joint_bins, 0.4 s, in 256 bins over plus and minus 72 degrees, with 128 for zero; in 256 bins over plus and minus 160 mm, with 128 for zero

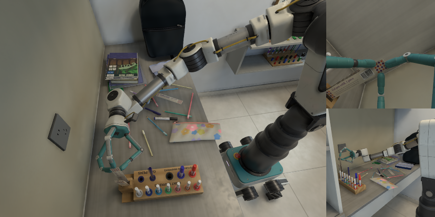R joints 65 21 -77 46 -11 62 131, 737 86 213, 9 100 1, 88 -9 47, 22, tips 0 -17 167, 14 8 167, -15 10 167. Torso joints 309. Base. Camera 622 250 697, -12 -60 -79, -97 23 -3

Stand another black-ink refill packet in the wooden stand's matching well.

126 124 127 119 129 132 123 10 128 128 128 128 128 128 128 128 128 128 128 128 128
